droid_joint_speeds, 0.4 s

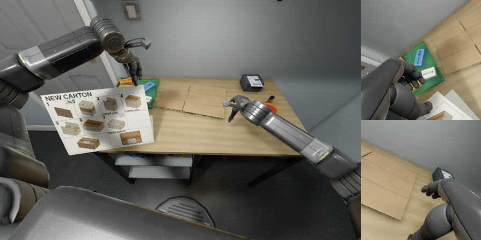R joints 55 36 -69 96 19 -59 72, 584 -123 130, 26 16 -95, 97 -5 26, 96, tips 15 -12 123, 21 106 124, 4 106 125, -13 107 122, -28 104 102. L joints 90 60 -80 99 68 -81 53, 516 324 282, -13 -4 -99, -97 -22 13, 36, tips 15 -21 125, 21 -73 126, 3 -72 125, -13 -73 122, -27 -75 110. Torso joints 378. Base. Head 14 52. Camera 67 19 644, 60 15 -79, 24 -97 0

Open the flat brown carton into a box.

[0.00, 0.00, 0.00, 0.00, 0.00, 0.00, 0.00, 0.00, 0.000, 0.000, 0.000, 0.000, 0.000, 0.000, 0.000, 0.000, 0.000, 0.000, 0.000, 0.000, 0.000, 0.000, 0.000, -0.11, -0.05, 0.11, -0.37, 0.30, 0.07, 0.24, 0.62, 0.000, 0.000, 0.000, 0.000, 0.000, 0.000, 0.000, 0.000, 0.000, 0.000, 0.000, 0.000, 0.000, 0.000, 0.000, 0.000, 0.000, 0.000, 0.000, 0.00, 0.00]
